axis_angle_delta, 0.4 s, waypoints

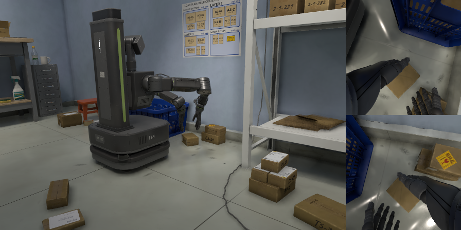R 500 -115 169, -63 52 -57, 59 -16 -79, 31, tips 57 74 73, 28 114 89, 5 122 93, -18 114 89, -40 96 77. L 485 -105 169, 77 -29 -57, 43 -44 79, 31, tips 58 -74 73, 27 -113 89, 5 -122 93, -18 -115 89, -40 -96 77. Base. Camera -994 -1342 673, 71 67 -22, 68 -73 -3

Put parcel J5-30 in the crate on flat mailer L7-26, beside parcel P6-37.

right position: 0.0 0.1 -7.1; rotation: -0.58 -0.48 -0.66 0.1; gripper: 3.1; thumb: 0.0 0.0 0.0; index: 0.0 0.0 0.0; middle: 0.0 0.0 0.0; ring: 0.0 0.0 0.0; little: 0.0 0.1 -0.1
left position: 0.1 0.0 -7.0; rotation: -0.98 -0.17 0.13 0.4; gripper: 3.1; thumb: 0.1 0.0 0.0; index: 0.0 0.0 0.0; middle: 0.0 0.0 0.0; ring: 0.0 -0.1 -0.1; little: 0.0 -0.1 0.0
